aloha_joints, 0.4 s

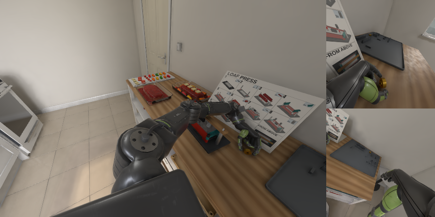R joints 155 72 -91 123 -68 107 -126, 281 -287 365, 0 0 -100, 100 0 0, 96, tips 15 -12 123, 21 106 124, 4 106 125, -12 107 122, -28 104 102. L joints 70 39 -77 41 140 -84 -34, 533 227 18, -56 -56 -61, -72 69 2, 24, tips 15 -20 124, 15 -74 125, 6 -43 74, -10 -40 66, -21 -39 61. Torso joints 396. Base. Head 71 37. Camera 50 82 499, 26 75 -60, 94 -33 0
[1.221, 0.682, -1.344, 0.721, 2.448, -1.460, -0.587, 0.25, 0.015, -0.020, 0.124, 0.015, -0.074, 0.125, 0.006, -0.043, 0.074, -0.010, -0.040, 0.066, -0.021, -0.039, 0.061, 2.713, 1.261, -1.585, 2.147, -1.183, 1.867, -2.199, 1.00, 0.015, -0.012, 0.123, 0.021, 0.106, 0.124, 0.004, 0.106, 0.125, -0.012, 0.107, 0.122, -0.028, 0.104, 0.102, 0.396, 0.000, 0.000, 0.000, 1.237, 0.649]

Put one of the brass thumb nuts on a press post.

[1.280, 0.819, -1.385, 1.069, 2.263, -1.225, -0.530, 0.30, 0.015, -0.016, 0.124, 0.015, -0.077, 0.125, 0.006, -0.043, 0.073, -0.010, -0.040, 0.066, -0.021, -0.039, 0.060, 2.713, 1.262, -1.584, 2.148, -1.182, 1.868, -2.198, 1.00, 0.015, -0.012, 0.123, 0.021, 0.106, 0.124, 0.004, 0.106, 0.125, -0.013, 0.107, 0.122, -0.028, 0.104, 0.102, 0.396, 0.000, 0.000, 0.000, 1.236, 0.650]
